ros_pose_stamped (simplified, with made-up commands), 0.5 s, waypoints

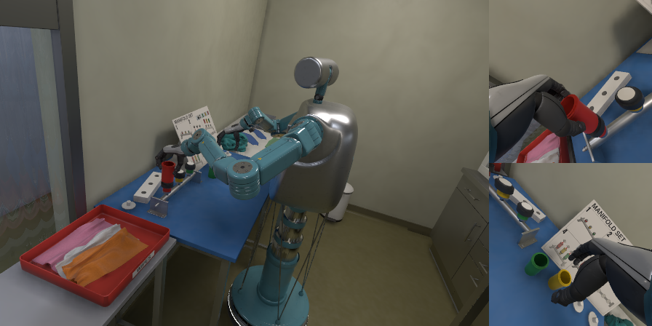R 433 -114 168, 5 1 -100, 98 17 5, 75, tips 15 2 124, 21 92 125, 4 92 125. L 529 310 180, 22 0 -98, -98 0 -22, 42, tips 15 -15 124, 20 -73 125, 4 -71 125. Base. Camera 3 1214 724, 22 -88 -41, -93 -31 17
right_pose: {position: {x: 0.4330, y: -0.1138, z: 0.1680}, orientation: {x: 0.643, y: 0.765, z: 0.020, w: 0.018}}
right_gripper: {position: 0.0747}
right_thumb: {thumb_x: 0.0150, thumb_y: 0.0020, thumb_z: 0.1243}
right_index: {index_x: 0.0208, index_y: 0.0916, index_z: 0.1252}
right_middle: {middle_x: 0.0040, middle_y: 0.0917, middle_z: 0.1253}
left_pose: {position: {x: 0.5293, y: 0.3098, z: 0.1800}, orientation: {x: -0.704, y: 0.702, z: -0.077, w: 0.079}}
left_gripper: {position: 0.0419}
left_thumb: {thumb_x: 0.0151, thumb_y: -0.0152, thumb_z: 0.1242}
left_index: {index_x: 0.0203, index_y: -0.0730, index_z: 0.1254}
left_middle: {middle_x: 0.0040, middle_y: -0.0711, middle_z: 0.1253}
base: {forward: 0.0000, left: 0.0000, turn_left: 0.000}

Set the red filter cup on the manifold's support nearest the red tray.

right_pose: {position: {x: 0.4331, y: -0.1138, z: 0.1680}, orientation: {x: 0.643, y: 0.765, z: 0.020, w: 0.018}}
right_thumb: {thumb_x: 0.0151, thumb_y: 0.0021, thumb_z: 0.1243}
right_index: {index_x: 0.0207, index_y: 0.0918, index_z: 0.1252}
right_middle: {middle_x: 0.0041, middle_y: 0.0919, middle_z: 0.1253}
left_pose: {position: {x: 0.5294, y: 0.3096, z: 0.1720}, orientation: {x: -0.704, y: 0.702, z: -0.077, w: 0.078}}
left_gripper: {position: 0.0269}
left_thumb: {thumb_x: 0.0160, thumb_y: -0.0372, thumb_z: 0.1196}
left_index: {index_x: 0.0197, index_y: -0.0602, index_z: 0.1230}
left_middle: {middle_x: 0.0039, middle_y: -0.0633, middle_z: 0.1226}
base: {forward: 0.0000, left: 0.0001, turn_left: 0.000}
